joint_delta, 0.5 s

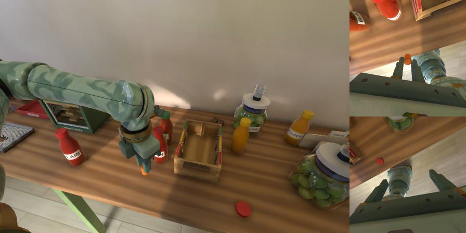R joints 142 51 -116 116 -97 105 -154, 425 -234 278, 0 0 -100, 0 -100 0, 110. L joints 119 63 -109 138 125 -99 86, 355 243 156, 0 0 -100, -29 -96 -1, 20. Torso joints 276. Base. Head 29 37. Camera 168 41 525, 70 38 -60, 48 -88 0

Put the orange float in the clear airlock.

R499500500499500500499500 L503489504497508503506498 B501501498
